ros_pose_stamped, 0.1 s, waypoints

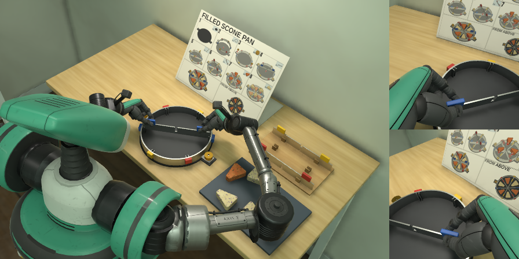R 545 -78 933, -30 60 -74, 93 35 -10, 0, tips 18 36 125, 21 53 126, 7 45 63, -10 43 56, -22 41 51. L 480 96 931, 17 -65 -74, -93 -35 9, 0, tips 14 -39 124, 16 -56 125, 7 -45 62, -10 -42 56, -22 -42 51. Base. Camera -310 -525 2002, 58 33 -75, 50 -86 1
right_pose: {position: {x: 0.5446, y: -0.0785, z: 0.9331}, orientation: {x: -0.546, y: -0.755, z: -0.167, w: 0.322}}
right_gripper: {position: 0.0000}
right_thumb: {thumb_x: 0.0181, thumb_y: 0.0356, thumb_z: 0.1247}
right_index: {index_x: 0.0211, index_y: 0.0531, index_z: 0.1260}
right_middle: {middle_x: 0.0067, middle_y: 0.0446, middle_z: 0.0625}
right_ring: {ring_x: -0.0103, ring_y: 0.0427, ring_z: 0.0562}
right_little: {little_x: -0.0218, little_y: 0.0414, little_z: 0.0508}
left_pose: {position: {x: 0.4795, y: 0.0960, z: 0.9315}, orientation: {x: 0.777, y: -0.518, z: 0.268, w: 0.239}}
left_gripper: {position: 0.0000}
left_thumb: {thumb_x: 0.0143, thumb_y: -0.0389, thumb_z: 0.1241}
left_index: {index_x: 0.0160, index_y: -0.0565, index_z: 0.1251}
left_middle: {middle_x: 0.0065, middle_y: -0.0453, middle_z: 0.0623}
left_ring: {ring_x: -0.0104, ring_y: -0.0424, ring_z: 0.0560}
left_little: {little_x: -0.0219, little_y: -0.0416, little_z: 0.0513}
base: {forward: 0.0000, left: 0.0000, turn_left: 0.000}

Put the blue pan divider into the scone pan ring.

right_pose: {position: {x: 0.5452, y: -0.0783, z: 0.9293}, orientation: {x: -0.546, y: -0.755, z: -0.169, w: 0.321}}
right_gripper: {position: 0.0002}
right_thumb: {thumb_x: 0.0205, thumb_y: 0.0514, thumb_z: 0.1196}
right_index: {index_x: 0.0194, index_y: 0.0377, index_z: 0.1195}
right_middle: {middle_x: 0.0070, middle_y: 0.0436, middle_z: 0.0637}
right_ring: {ring_x: -0.0105, ring_y: 0.0430, ring_z: 0.0561}
right_little: {little_x: -0.0211, little_y: 0.0406, little_z: 0.0513}
left_pose: {position: {x: 0.4806, y: 0.0952, z: 0.9289}, orientation: {x: 0.776, y: -0.518, z: 0.268, w: 0.239}}
left_gripper: {position: 0.0001}
left_thumb: {thumb_x: 0.0169, thumb_y: -0.0537, thumb_z: 0.1185}
left_index: {index_x: 0.0180, index_y: -0.0434, index_z: 0.1201}
left_middle: {middle_x: 0.0065, middle_y: -0.0454, middle_z: 0.0622}
left_ring: {ring_x: -0.0106, ring_y: -0.0427, ring_z: 0.0557}
left_little: {little_x: -0.0212, little_y: -0.0407, little_z: 0.0520}
base: {forward: -0.0001, left: 0.0000, turn_left: 0.000}
